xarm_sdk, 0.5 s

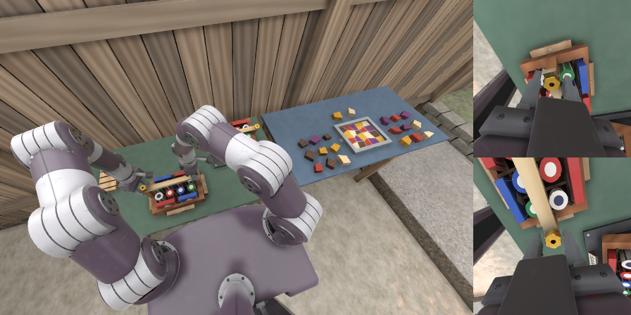R 419 58 154, 0 -1 -100, 99 -14 0, 38. L 422 302 154, -1 0 -100, 89 -45 0, 38. Base. Camera 8 -19 909, 50 -16 -85, -31 -95 0
right.set_servo_cartesian([419.2, 58.2, 154.5, 180.0, 0.4, 82.1])
right.set_gripper_position(344)
left.set_servo_cartesian([421.7, 302.4, 154.3, -179.9, 0.4, 63.3])
left.set_gripper_position(348)
base.move(0.0, 0.0, 0.0)

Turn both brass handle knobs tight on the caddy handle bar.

right.set_servo_cartesian([419.9, 58.4, 154.6, 180.5, -0.1, 145.2])
left.set_servo_cartesian([422.0, 301.9, 153.8, -179.6, 0.1, 125.9])
base.move(0.0, -0.1, 0.0)
